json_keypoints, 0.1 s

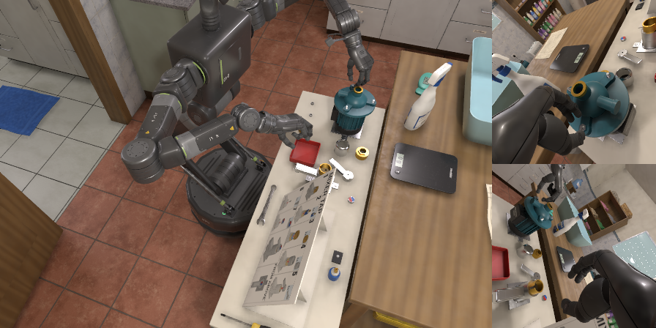R 436 -155 1064, 46 8 -88, 45 84 31, 35, tips 15 22 124, 23 72 126, 6 72 125, -10 40 66, -21 39 59. L 463 270 990, 0 0 -100, -93 38 0, 21, tips 15 -29 124, 24 -65 126, 6 -65 125, -10 -40 66, -22 -39 60. Base. Camera 708 -831 1976, -33 46 -82, 85 53 -4
{"right": {"points": [380.5, -164.2, 1169.9, 423.3, -178.1, 1055.3, 448.3, -131.9, 1072.4], "thumb": [15.1, 21.7, 124.3], "index": [23.5, 72.0, 125.9], "middle": [6.0, 71.9, 125.3], "ring": [-9.8, 39.9, 66.4], "little": [-20.8, 39.0, 59.4]}, "left": {"points": [462.9, 270.7, 1110.3, 443.9, 278.2, 990.3, 482.0, 262.7, 990.3], "thumb": [15.1, -28.7, 124.0], "index": [23.9, -65.0, 125.5], "middle": [6.0, -64.7, 125.0], "ring": [-10.1, -40.1, 65.9], "little": [-21.7, -39.2, 59.9]}, "base": [0.0, 0.0, 0.000]}

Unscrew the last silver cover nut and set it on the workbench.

{"right": {"points": [379.4, -163.8, 1170.3, 422.1, -177.8, 1055.6, 447.4, -131.2, 1072.8], "thumb": [15.3, 21.1, 124.5], "middle": [6.0, 72.0, 125.3], "ring": [-10.7, 40.0, 66.0], "little": [-21.1, 38.3, 59.5]}, "left": {"points": [461.3, 271.0, 1094.7, 444.7, 277.7, 974.7, 478.0, 264.1, 974.7], "thumb": [15.1, -31.7, 124.0], "index": [23.9, -61.0, 125.5], "middle": [6.0, -61.7, 125.0], "ring": [-10.2, -40.1, 66.1], "little": [-21.5, -39.4, 59.4]}}
